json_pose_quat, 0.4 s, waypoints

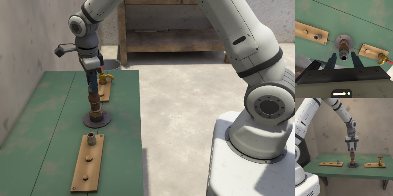R 607 -97 158, 0 0 -100, 67 -75 0, 48. Base. Camera 211 578 647, 22 -78 -58, -96 -28 1
{"arm": {"position": [0.607, -0.097, 0.158], "rotation": [0.001, 0.934, 0.356, -0.001], "gripper": 0.048}, "base": [0.000, 0.000, 0.000]}

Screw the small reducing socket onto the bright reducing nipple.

{"arm": {"position": [0.604, -0.091, 0.194], "rotation": [0.001, 0.822, 0.569, -0.001]}, "base": [0.000, 0.000, 0.001]}
